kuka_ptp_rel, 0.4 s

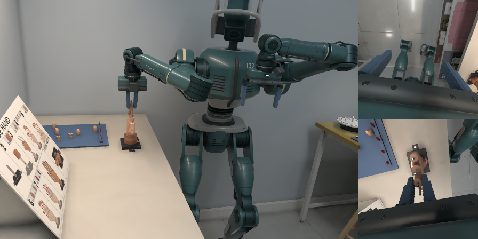R joints 89 -12 72 141 72 97 38, 160 -423 186, -12 -2 -99, -20 98 0, 17. L joints 116 25 -88 109 -63 95 -94, 350 45 280, 0 0 -100, 0 -100 0, 110. Torso joints 350. Base. Camera 1390 -327 586, -94 8 -34, 6 100 7

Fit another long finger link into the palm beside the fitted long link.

R: PTP_REL {A1 -1.46, A2 -0.49, A3 2.20, A4 0.59, A5 2.78, A6 -0.51, A7 0.44}
R: GRIP(8.8)
